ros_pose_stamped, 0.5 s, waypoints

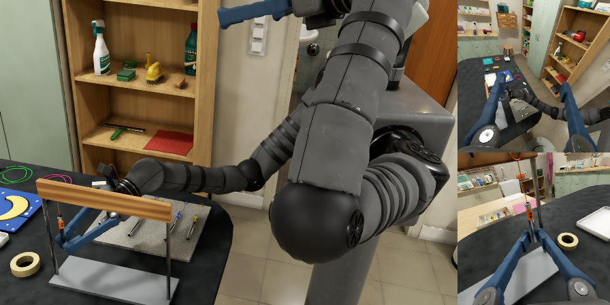R 702 161 92, 61 75 -28, 77 -63 -1, 15. L 336 116 598, 65 -67 -36, -71 -70 -1, 124. Camera 406 856 740, -6 -87 -49, -100 2 7
right_pose: {position: {x: 0.7016, y: 0.1611, z: 0.0924}, orientation: {x: -0.722, y: -0.340, z: -0.543, w: 0.260}}
right_gripper: {position: 0.0152}
left_pose: {position: {x: 0.3362, y: 0.1160, z: 0.5983}, orientation: {x: 0.759, y: -0.321, z: 0.523, w: 0.217}}
left_gripper: {position: 0.1240}

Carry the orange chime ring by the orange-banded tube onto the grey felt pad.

right_pose: {position: {x: 0.6972, y: 0.1438, z: 0.0975}, orientation: {x: -0.739, y: -0.369, z: -0.513, w: 0.234}}
right_gripper: {position: 0.0002}
